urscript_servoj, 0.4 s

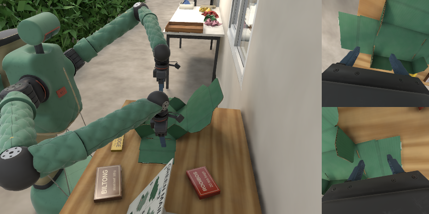R joints 101 56 -96 111 -83 81 -130, 746 -250 77, 10 15 -98, 10 -99 -14, 65. L joints 126 35 -117 113 115 -74 74, 680 79 143, 0 -3 -100, 10 -99 3, 86. Torso joints 462. Base. Camera 869 -1055 753, -14 83 -53, 99 17 0
servoj([1.7678, 0.9709, -1.6679, 1.9391, -1.4490, 1.4084, -2.2721]) # right
rq_move(103) # right
servoj([2.1905, 0.6154, -2.0356, 1.9771, 2.0073, -1.2859, 1.2903]) # left
rq_move(55) # left
set_torso([0.462])
set_base([0.000, 0.000, 0.0000])

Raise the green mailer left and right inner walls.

servoj([1.7693, 1.0054, -1.6944, 1.9415, -1.4261, 1.4820, -2.3126]) # right
rq_move(48) # right
servoj([2.1803, 0.8023, -2.1033, 2.0606, 1.9233, -1.2694, 1.2013]) # left
rq_move(37) # left
